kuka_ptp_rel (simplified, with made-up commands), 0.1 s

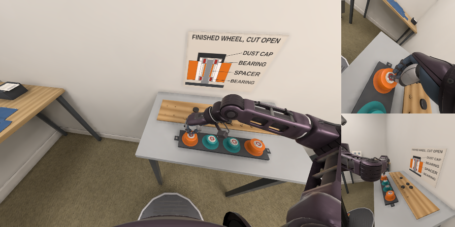R joints 74 60 -80 127 84 -55 -4, 397 -92 935, 0 0 -100, 34 94 0, 2, tips 13 33 104, 19 48 105, 5 48 105, -8 34 54, -18 33 49. Torso joints 643. Base. Camera 129 -2 1361, 66 1 -75, 1 -100 0

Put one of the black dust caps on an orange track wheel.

PTP_REL {A1 0.31, A2 0.01, A3 0.23, A4 0.09, A5 0.37, A6 -0.32, A7 0.10}
GRIP(6.9)
